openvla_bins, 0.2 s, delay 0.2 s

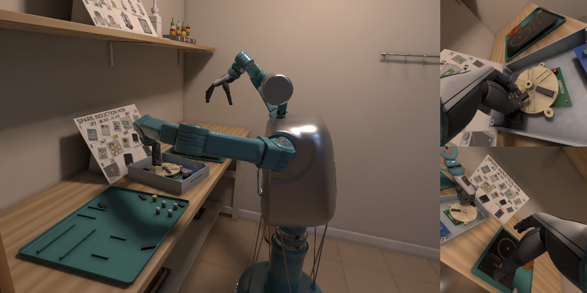R -5 -219 1267, -6 95 32, -96 -14 24, 96, tips 15 -12 123, 21 106 124, 4 106 125. L -285 68 1149, -5 94 34, 6 35 -94, 9, tips 16 -33 125, 24 -57 126, 7 -57 125. Base. Camera 529, 6 -95 -32

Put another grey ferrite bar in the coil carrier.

128 128 128 128 128 128 255 128 128 128 128 128 128 128 128 128 126 131 133 128 128 128 0 128 128 128 128 128 128 128 128 128 128 128 128
